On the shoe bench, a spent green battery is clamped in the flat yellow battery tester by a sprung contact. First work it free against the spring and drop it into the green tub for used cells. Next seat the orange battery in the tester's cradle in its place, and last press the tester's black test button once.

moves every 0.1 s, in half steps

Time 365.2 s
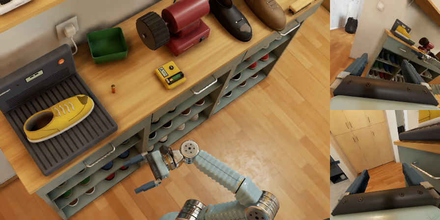C566 R496831331409507460460509591094e611826304 L469831195455507589584469545094e565816181

R500498500500500500495 L500498500
R515492497511500499500 L482500511
R541482492532502496494 L453502528
R559476492555500494500 L424506543
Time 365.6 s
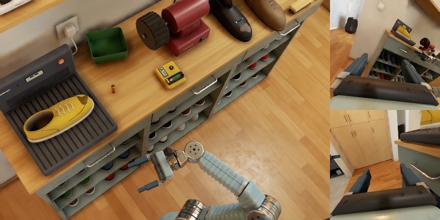C566 R500830330409511461461501592083e613828301 L465832198455507589584468545094e562816181

R565476495572498490493 L408508553
R567478502581492488500 L400508556
R567478507584488485492 L398508558
R564478520582482483500 L406506552
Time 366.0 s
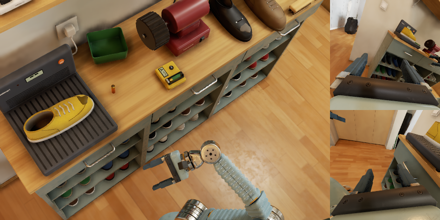C566 R513826330412537470456458579068e616831293 L446834208455507589584468544094e548815177

R561480533581478479500 L417506548
R545486533561480484500 L444502531
R523492519 L473500516
R506496505508496496500
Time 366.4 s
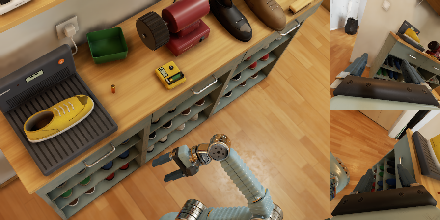C566 R522823335420556480442436551068e615830296 L434835215455507589584468545094e538816176

hold
R500498500
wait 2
L503496500
R502496501 L503494500
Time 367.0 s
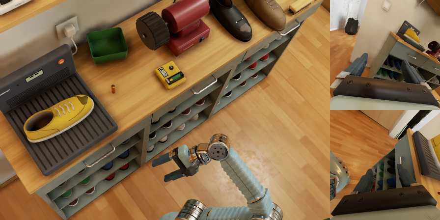C566 R522823335420557480442436550068e615830296 L434835215455507589584468545094e538816176

hold
hold
hold
L502496501
R500488500e500490494 L502486501e500490500
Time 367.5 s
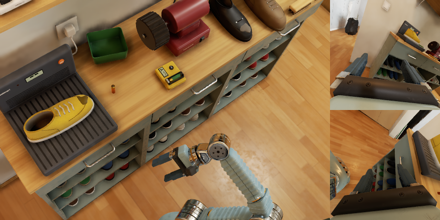C566 R522823335420557480442436550068e615830296 L434835215455507589584468545094e538816176

R502472501e500474494 L502472501e500474500
R502454501e498458496 L500454500e500460500
R502444501e497452500 L500444500e500454500
R500442500e497452500 L500442500e502454501
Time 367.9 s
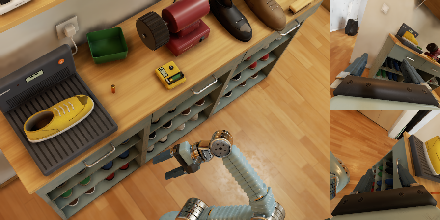C566 R522813335420557480442436550068e614822296 L434826215455507589584468545094e538810176

R500452500e500456500 L502450501e502456501
R500454500e501458498 L502452501e500456500
R502456501e503458500 L502454501e500456500
R502456501e501458498 L500456500e500456500
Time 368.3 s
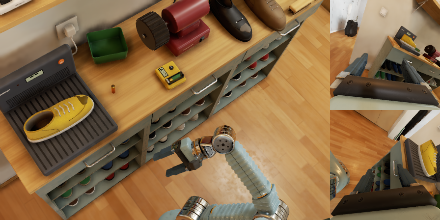C566 R522805335420557480442436550068e614813296 L434817215455507589584469545094e539801176

R502468501e505462497 L501468498e498458499
Re505476497 Le498472499
R503494500
hold
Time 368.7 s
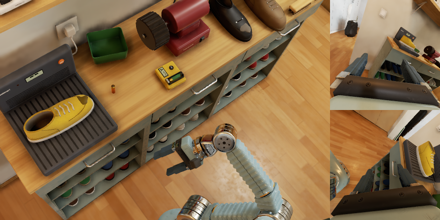C566 R522802335420557480442436550068e615808296 L434814215455507589584469545094e538795176

hold
L502494501
hold
R508496515510496498500
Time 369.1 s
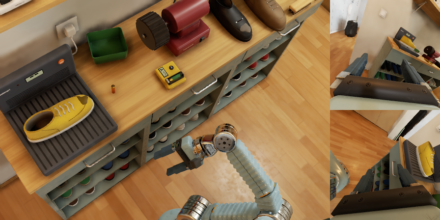C566 R522802335420557480442436550068e615808296 L434814215455507589584468545094e538795176

R524496539528488492500
R535496561545478484500
R536498572560468475500
R530502576568460469497
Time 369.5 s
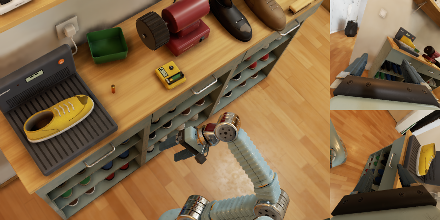C566 R528801347431572489428433517068e612806303 L434814215455507589584469545094e538795176

R526502577571456466500
R522502579568452463492
R520502578561448460500
R518504581556444456494
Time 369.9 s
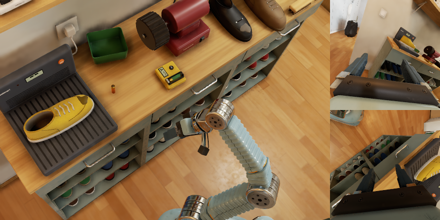C566 R532802361450587503417453470058e605801315 L434814215455507589584468545094e538795176

R515504581553444453500
R514502580547442451494
R512502578543440447500
R512502578537440445494
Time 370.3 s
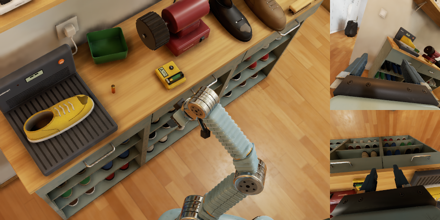C566 R535803378480596519433501425040e595798326 L434814215455507589584468545094e538795176

R511500580532438441500
R511498580526438438495
R509498579520440436500
R510498577514440434494
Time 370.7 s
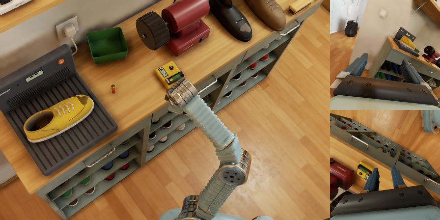C566 R537803394510594532477534409029e582795333 L434814215455507589584468545094e538795176

R506500576509442431500
R501500577504442430497
R496502576497446429500
R492502574495452432500
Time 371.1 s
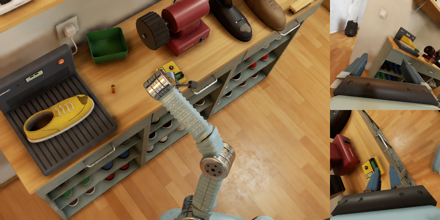C566 R537804409538583541530531410026e568795338 L434814215455507589584468545094e538795176

R487504571494462442500
R487504562495472456496
R488504551495480469500
R493502533496488480500
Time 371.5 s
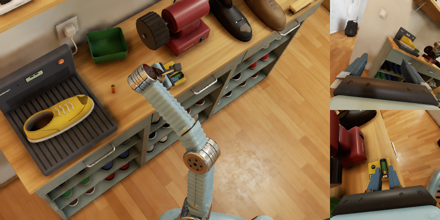C566 R535805421552573546552515416022e556796342 L434814215455507589584468545094e538795176

hold
hold
hold
hold
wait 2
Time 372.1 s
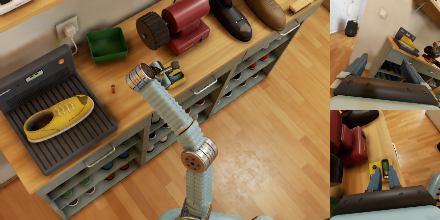C566 R534805422553571546554514417022e554797343 L434814215455507589584468545094e538795176

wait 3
R505512507494500495500
R510528513487502491500
R510536519483502489500
R508534515485502490500
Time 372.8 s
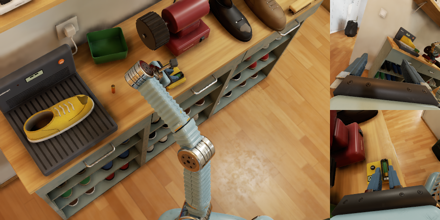C566 R535810424557572540553505416022e551798345 L434814215455507589584468545094e538795176

R506524508
R503516503
R503510500
R503510500
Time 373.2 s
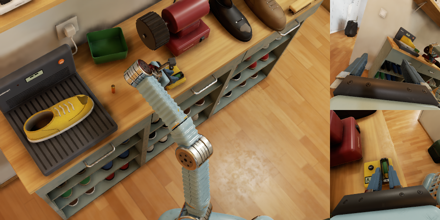C566 R536815425559572537553500415022e550799346 L434814215455507589584469545094e538795176

hold
hold
R503502500498500499495
hold
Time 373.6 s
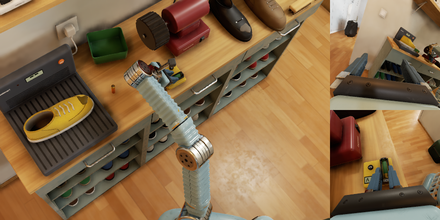C566 R536815425559571537553500415017e550799345 L434814215455507589584468545094e538795176

R500502500499500502495
hold
R502502501500500500496
hold
